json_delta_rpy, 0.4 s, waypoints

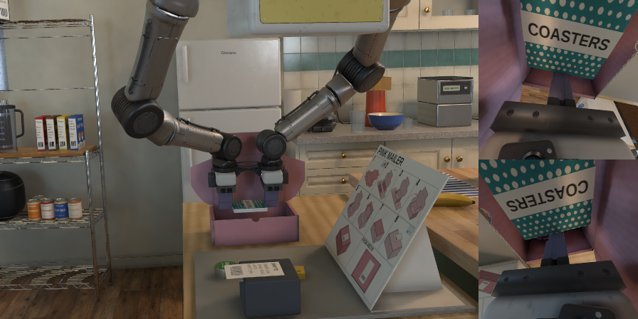R 380 -46 95, 10 -3 -99, 98 -19 10, 0. L 404 85 96, 10 -1 -99, -98 18 -10, 0. Base. Camera -1168 486 506, 95 -27 -17, -28 -96 -3

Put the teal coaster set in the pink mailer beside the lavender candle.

{"right": {"position": {"x": 8.2, "y": 4.7, "z": -71.4}, "rotation": {"roll": 0.6, "pitch": -0.2, "yaw": 0.2}}, "left": {"position": {"x": 7.0, "y": -4.1, "z": -71.3}, "rotation": {"roll": -0.6, "pitch": 0.0, "yaw": -0.2}}, "base": {"forward": 0.1, "left": 0.0, "turn_left": 0.0}}
